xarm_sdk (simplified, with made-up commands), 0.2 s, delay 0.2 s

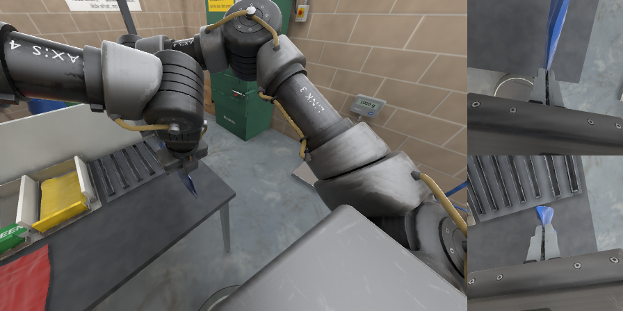R 646 -59 220, 34 4 -94, 13 -99 0, 2. L 455 -83 220, 34 5 -94, 13 -99 -1, 2. Base. Head -32 43. Camera 121 -45 564, 62 -38 -68, -52 -85 0
right.set_servo_cartesian([645.9, -58.9, 220.4, 180.0, -20.0, 7.6])
right.set_gripper_position(18)
left.set_servo_cartesian([455.3, -82.7, 220.0, -179.6, -20.0, 7.3])
left.set_gripper_position(17)
base.move(0.0, 0.0, 0.0)
head.move(-31.6, 42.9)

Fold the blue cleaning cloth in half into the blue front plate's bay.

right.set_servo_cartesian([646.2, -56.8, 220.2, 179.8, -20.0, 7.6])
right.set_gripper_position(38)
left.set_servo_cartesian([455.4, -81.8, 220.1, -179.7, -20.0, 7.3])
left.set_gripper_position(0)
base.move(0.0, 0.0, 4.7)
head.move(-31.5, 42.9)
